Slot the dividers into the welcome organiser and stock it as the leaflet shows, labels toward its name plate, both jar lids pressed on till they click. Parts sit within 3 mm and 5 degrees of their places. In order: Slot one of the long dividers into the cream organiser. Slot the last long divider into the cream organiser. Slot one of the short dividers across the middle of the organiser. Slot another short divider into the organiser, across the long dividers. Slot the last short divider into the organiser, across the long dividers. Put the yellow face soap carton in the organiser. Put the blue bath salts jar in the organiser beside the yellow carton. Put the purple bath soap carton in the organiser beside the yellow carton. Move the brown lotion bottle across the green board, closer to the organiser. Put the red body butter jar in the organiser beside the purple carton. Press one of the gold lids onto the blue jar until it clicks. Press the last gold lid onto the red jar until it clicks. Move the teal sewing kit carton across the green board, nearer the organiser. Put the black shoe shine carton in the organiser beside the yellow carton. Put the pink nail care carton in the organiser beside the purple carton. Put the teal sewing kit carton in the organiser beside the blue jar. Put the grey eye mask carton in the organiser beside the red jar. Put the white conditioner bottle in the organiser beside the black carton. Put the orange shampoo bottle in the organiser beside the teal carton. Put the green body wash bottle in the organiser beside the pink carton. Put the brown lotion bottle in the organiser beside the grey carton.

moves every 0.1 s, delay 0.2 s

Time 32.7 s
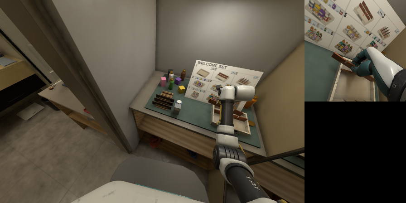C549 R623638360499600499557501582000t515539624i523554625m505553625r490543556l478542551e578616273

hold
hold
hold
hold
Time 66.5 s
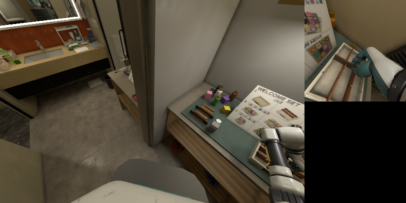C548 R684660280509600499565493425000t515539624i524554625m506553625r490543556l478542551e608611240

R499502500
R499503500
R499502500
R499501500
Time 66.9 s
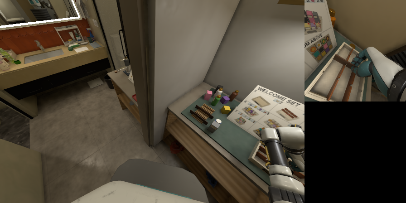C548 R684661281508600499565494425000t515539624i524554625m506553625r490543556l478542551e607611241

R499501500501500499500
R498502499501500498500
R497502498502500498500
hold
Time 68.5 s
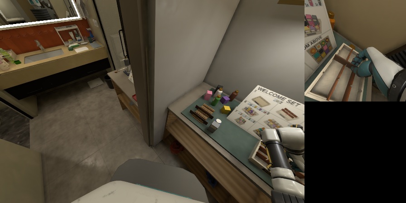C548 R684659280511599501565494424000t515539624i524554625m506553625r490543556l478542551e608611238

hold
hold
R498498500500499499500
R498498499501499498500
R498499499
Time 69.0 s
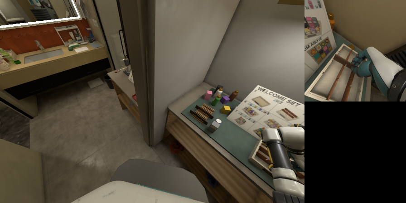C548 R684658280511599501565494424000t515539624i524554625m506553625r490543556l478542551e609611237

R499500499
R499501500500500499500
R499501500
R498502500
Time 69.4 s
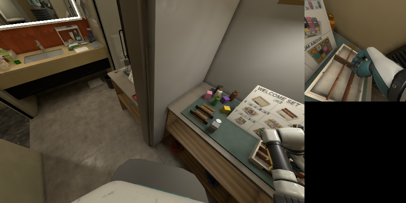C548 R684659280512599502566493425000t515539624i524554625m506553625r490543556l478542551e608611236

R498502499
hold
R499499499
hold
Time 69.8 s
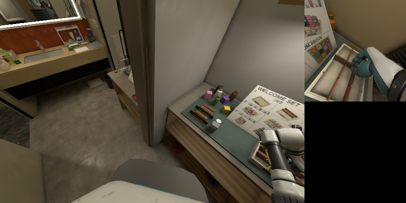C548 R684660280513599501566493425000t515539624i524554625m506553625r490543556l478542551e608612236

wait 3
R498499500
R498500500501500499500
R498501500502500498500
R499502500
R499502499
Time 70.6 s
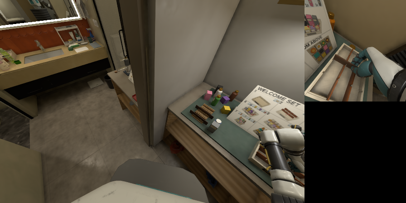C548 R684660280513599502566493425000t515539624i524554625m506553625r490543556l478542551e608612236

R498502499
R498502499
R498502500499500501500
R499501500
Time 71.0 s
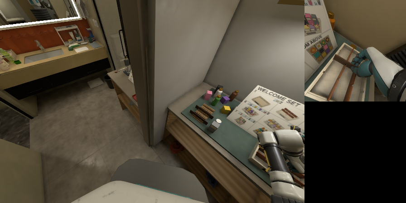C548 R684662280515599503566493425000t515539624i524554625m506553625r490543556l478542551e607613235

R500501500498500502500
R500501500
Rt500513496i498493497m500495498
hold
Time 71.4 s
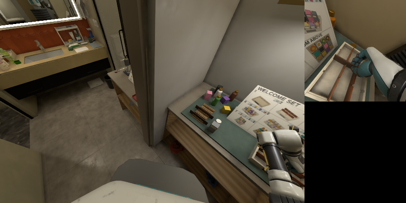C548 R684664280512599501566493425000t515539624i524554625m506553625r490543556l478542551e606613238

hold
R499498500
R500499500
R499499500
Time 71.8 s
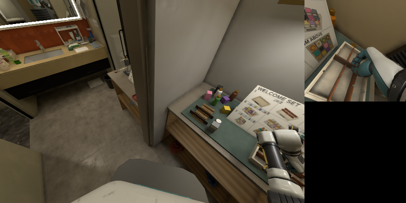C548 R684664280512599501566493425000t515539624i523554625m507553625r490543556l478542551e606613238

R498499500
R497499499
hold
R499499498
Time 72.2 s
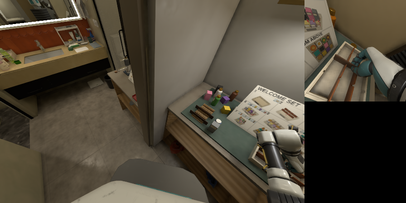C548 R684664280512599501566493425000t515539624i523554625m507553625r490543556l478542551e606613238

R500499499
hold
hold
hold
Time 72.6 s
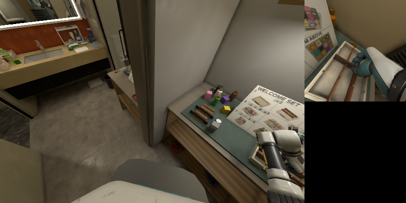C548 R684665280512599501566493425000t515539624i523554625m507553625r490543556l478542551e606613238

R498499500
R498502501
R499504500
R499505500499500500500
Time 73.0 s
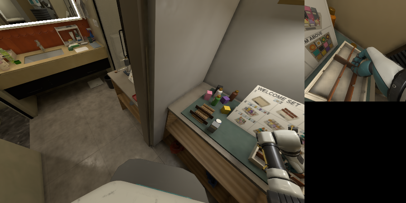C548 R684665280512599501566493425000t515539624i523554625m507553625r490543556l478542551e606613238

R499504500m499493497
R498504500499499499500
R499504500
hold
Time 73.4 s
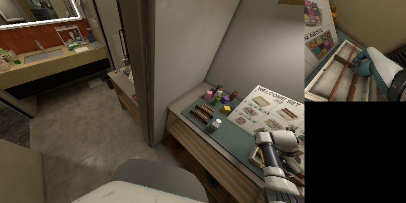C548 R684667280512599500566492425000t515539624i523554625m507553626r490543556l478542551e605614240

R499500500
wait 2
Rt501508497i500496498m499496498
Rt500501500i500499500m500499500
Rt500498500i500502500m500502500
Rt500496500i500504500m500504500
Rt500493500i500508500m500510500r500499501l500499501
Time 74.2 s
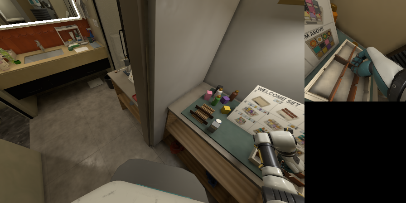C548 R684669281513599500566491426000t515538624i524554625m506553626r490543556l478542551e605614241

Rt500492500i500509500m500510500r500500503
Ri500506500r500499504l501498505
Rt500498500m500502500r500498507l501499504
Rl501498504
